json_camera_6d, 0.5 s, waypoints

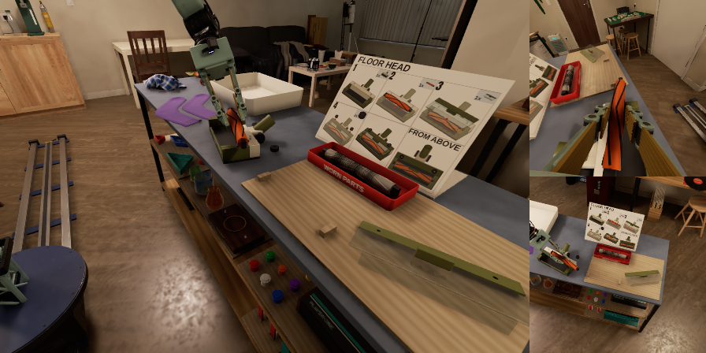R -93 -176 760, 33 93 -16, -94 32 -6, 36. Base. Camera 391, 1 -83 -56
{"arm": {"position": [-0.093, -0.176, 0.760], "rotation": [0.006, -0.170, -0.985, -0.944, 0.324, -0.062], "gripper": 0.036}, "base": [0.000, 0.000, 0.000]}

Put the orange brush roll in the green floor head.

{"arm": {"position": [-0.132, -0.208, 0.818], "rotation": [0.037, -0.147, -0.988, -0.916, 0.391, -0.093], "gripper": 0.020}, "base": [0.000, 0.000, 0.000]}
